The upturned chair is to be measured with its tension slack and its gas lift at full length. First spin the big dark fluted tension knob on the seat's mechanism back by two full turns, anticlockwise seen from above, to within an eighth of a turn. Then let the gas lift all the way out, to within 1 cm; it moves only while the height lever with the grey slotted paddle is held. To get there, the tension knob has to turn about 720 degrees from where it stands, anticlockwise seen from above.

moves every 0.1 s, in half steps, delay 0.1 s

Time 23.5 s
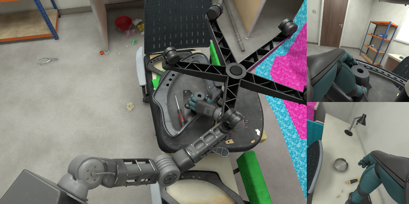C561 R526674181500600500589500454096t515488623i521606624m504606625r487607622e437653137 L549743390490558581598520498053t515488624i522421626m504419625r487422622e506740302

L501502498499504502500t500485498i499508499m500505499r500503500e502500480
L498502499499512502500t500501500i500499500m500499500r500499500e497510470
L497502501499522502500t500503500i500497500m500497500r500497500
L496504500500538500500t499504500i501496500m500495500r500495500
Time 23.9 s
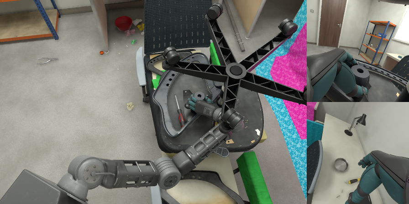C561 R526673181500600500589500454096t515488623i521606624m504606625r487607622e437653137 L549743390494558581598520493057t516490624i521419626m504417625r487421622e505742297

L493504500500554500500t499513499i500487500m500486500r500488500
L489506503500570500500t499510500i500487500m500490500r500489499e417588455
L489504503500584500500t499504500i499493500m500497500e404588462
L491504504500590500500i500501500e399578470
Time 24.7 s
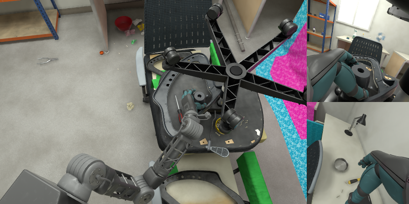C561 R526673181500600500589500454096t515488623i521606624m504606625r487607622e437653137 L549744390565558549547520414072t516495625i521408626m504408626r487408621e473769289

L498500508501572498500
L499500506500572500500t498505499e407516605
L499498506500572500500t501501500
L499500509500572500500t501499500
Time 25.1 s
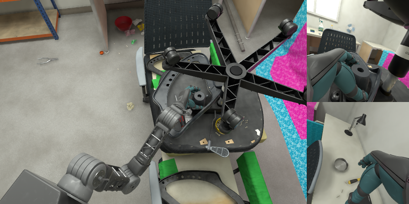C561 R526673181500600500589500454096t515488623i521606624m504606625r487607622e437653137 L549743389580558513500521402076t513499624i521408626m504408626r487408621e455772309

L501500510498572499500
L501500510498572499500t501499500
L503500511498572499500
L504500509498578499500
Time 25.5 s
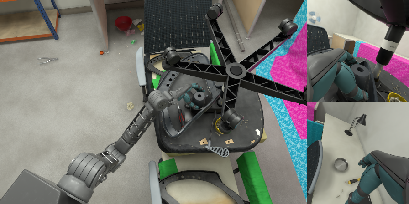C561 R526673181500600500589500454096t515488623i521606624m504606625r487607622e437653137 L549743389576559473453521414075t515498624i521408626m504408626r487408621e443765331

L507498509498586499500
L508496510498586499500
L509494508499582497500
L510496503499576497500
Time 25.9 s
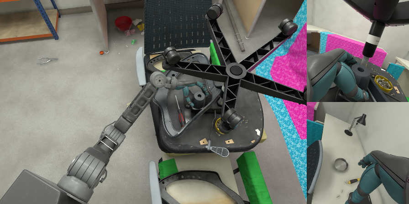C561 R526674181500600500589500454096t515488623i521606624m504606625r487607622e437653137 L550744390549559435414520453075t515498624i521408626m504408626r487408621e451750350

L507498500499568497500
L506498501500556500500
L503500502500542500500
L502500501500526500500
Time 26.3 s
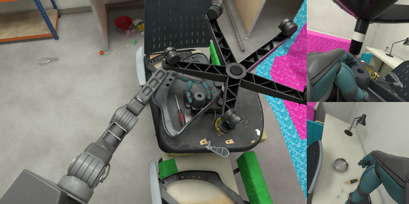C561 R526673181500600500589500454096t515488623i521606624m504606625r487607622e437653137 L550743389519558421403521492075t515498624i521408626m504408626r487408621e463735358

L500502500502512501500
hold
hold
hold
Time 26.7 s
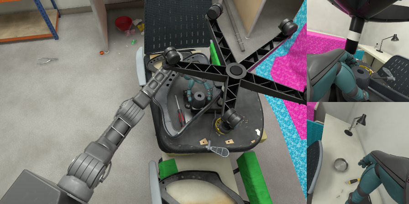C561 R526673181500600500589500454096t515488623i521606624m504606625r487607622e437653137 L550743389509558419402521504075t515498624i521408626m504408626r487408621e469726360

Lt500493500i500504499m500506499r500507500
L500502500t500487500i500510499m500512499r500513500
Lt500487500i500511500m500512500r500513500
Lt500501500i500513500m500512500r500512500
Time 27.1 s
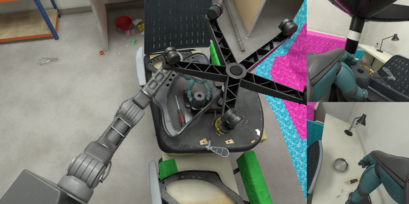C561 R526674181500600500589500454096t515488623i521606624m504606625r487607622e437653137 L550743389509558419402520504059t515492624i521417625m504418625r487419621e469726360

Lt499500500m500501500r500504500
Lt500482499m500504499
Lt502461493i499512498m500506498r500502500
Lt504450486i499519495m500511497r500505499
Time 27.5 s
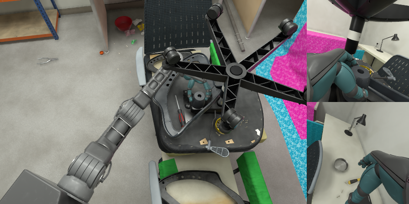C561 R526673181500600500589500454096t515488623i521606624m504606625r487607622e437653137 L550743389509558419402520504056t516492624i521422625m504420625r487423621e469726360

L502500501498498499500t503454487i499521495m500513497r501507499
L502500501498488499500t502453485i499526494m500517496
L500500500500476500500i499525494
L498500499500458500500
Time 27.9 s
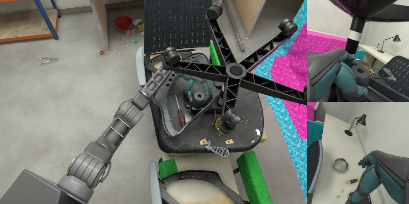C561 R526674181500600500589500454096t515488623i521606624m504606625r487607622e437653137 L550743389513558420402521499053t516489624i521422625m504420625r488424621e468728360

L496502500500444500500m501516496
L494502499500430500500
L494502499499422502500
L493502496497416501500
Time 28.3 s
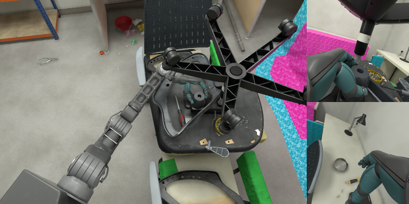C561 R526674181500600500589500454096t515488623i521606624m504606625r487607622e437653137 L550744389542559431410520462053t516490624i521423625m504420625r488424622e454746353

L493502496498410499500
L494502494500412500500
L494502494500420500500
L497500493501426498500
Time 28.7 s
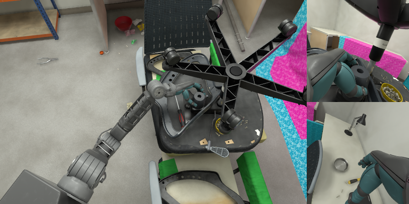C561 R526673181500600500589500454096t515488623i521606624m504606625r487607622e437653137 L549744389573559466445520419053t515489624i521423625m504420625r488423622e439762337

L497500493501428498500
L500500493500428500500
L500502493499428502500e562524418
L500502493499426502500e547510451
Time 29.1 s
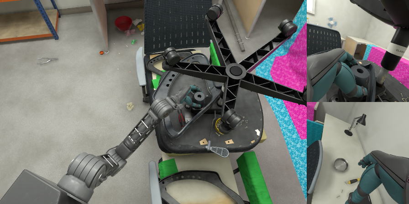C561 R526673181500600500589500454096t515488623i521606624m504606625r487607622e437653137 L549743389581558509496520402053t515489624i521422625m504420625r488423622e449772315

L500502493501424503500e545500475
L501502494502418501500e572494468
L502502492500414500500
L504502493499410502500e617470460
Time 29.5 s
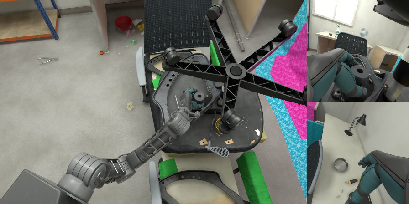C561 R526674181500600500589500454096t515488623i521606624m504606625r487607622e437653137 L549743389565558549547520414053t515489624i521422625m504420625r488423622e462771308

L507500492501408503500e624454476
L508500495501406503500e626436491
L508500495501408503500
L507498497501416503500e621410493
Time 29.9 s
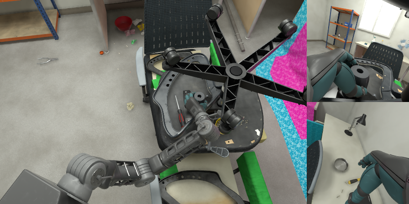C561 R526673181500600500589500454096t515488623i521606624m504606625r487607622e437653137 L549743390524558578588520457053t515489624i521422625m504420626r488423622e487759305

L507498497501430503500e609404481
L505500499499446502500e586412484
L505500499499462502500e560426496
L503500499499478502500t505453485
